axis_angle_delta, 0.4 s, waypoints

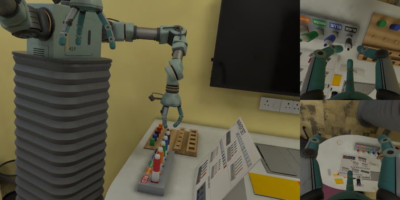R 377 -243 516, 0 0 -100, 0 100 0, 142, tips 0 -82 147, 71 41 147, -71 41 147. L 449 231 175, 1 0 -100, -88 47 -1, 41, tips 0 29 146, 25 -14 146, -25 -14 146. Base. Camera 957 -818 534, -50 84 -21, 85 52 9

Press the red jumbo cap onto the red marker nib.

right position: -0.1 0.0 0.0; rotation: -0.89 -0.46 -0.07 0.1
left position: -5.2 7.3 0.6; rotation: 0.00 0.01 1.00 29.2; gripper: 4.2; thumb: 0.0 0.1 0.0; index: 0.0 0.0 0.0; middle: 0.0 0.0 0.0
base: 0.0 0.0 0.0
